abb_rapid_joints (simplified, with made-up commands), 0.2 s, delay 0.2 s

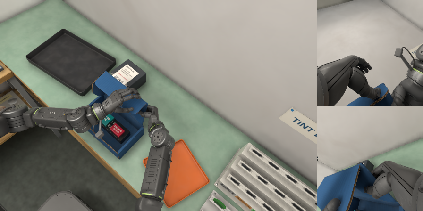R joints 69 41 -70 68 126 -38 37, 668 -121 170, -8 97 -24, 95 0 -31, 3, tips 10 25 104, 20 41 105, 3 42 105, -10 46 100, -24 43 92. L joints 56 8 -59 93 -22 -43 74, 631 -127 265, 74 -47 -48, -49 10 -87, 53, tips 13 -8 103, 18 -73 105, 3 -73 105, -10 -74 102, -23 -75 92. Torso joints 806. Base. Camera 318 -401 981, 44 24 -87, 59 -81 7
T_ROB_R: MoveAbsJ [69.2,40.6,-70.0,68.0,125.7,-38.2,37.0], v10, fine, tool0;
T_ROB_R: g_MoveTo 3.3;
T_ROB_R: Set_thumb [10.2,25.3,104.0];
T_ROB_R: Set_index [19.5,40.5,104.7];
T_ROB_R: Set_middle [2.6,42.0,105.0];
T_ROB_R: Set_ring [-10.2,46.0,100.4];
T_ROB_R: Set_little [-23.8,43.5,92.4];
T_ROB_L: MoveAbsJ [56.5,7.5,-59.2,92.9,-21.9,-43.1,73.9], v10, fine, tool0;
T_ROB_L: g_MoveTo 52.6;
T_ROB_L: Set_thumb [12.8,-7.8,103.4];
T_ROB_L: Set_index [17.7,-73.0,105.0];
T_ROB_L: Set_middle [3.0,-72.9,104.7];
T_ROB_L: Set_ring [-10.4,-73.8,102.4];
T_ROB_L: Set_little [-22.8,-75.0,91.7];
Set_torso [805.9];
Set_base [0.0,0.0,0.0];

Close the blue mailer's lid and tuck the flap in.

T_ROB_R: MoveAbsJ [67.4,42.5,-68.9,71.7,124.5,-33.9,34.6], v80, fine, tool0;
T_ROB_R: g_MoveTo 0.0;
T_ROB_R: Set_thumb [10.2,24.4,104.0];
T_ROB_R: Set_index [19.6,40.9,104.8];
T_ROB_R: Set_middle [2.6,41.1,105.0];
T_ROB_R: Set_ring [-10.2,45.8,100.3];
T_ROB_R: Set_little [-24.0,44.2,92.3];
T_ROB_L: MoveAbsJ [56.4,7.5,-59.2,92.7,-22.1,-42.9,73.9], v10, fine, tool0;
T_ROB_L: g_MoveTo 57.1;
T_ROB_L: Set_thumb [10.6,-3.7,103.4];
T_ROB_L: Set_index [17.6,-72.6,104.7];
T_ROB_L: Set_middle [3.0,-73.7,104.3];
T_ROB_L: Set_ring [-10.4,-74.2,102.4];
T_ROB_L: Set_little [-22.8,-74.7,91.9];
Set_base [0.0,0.2,0.0];
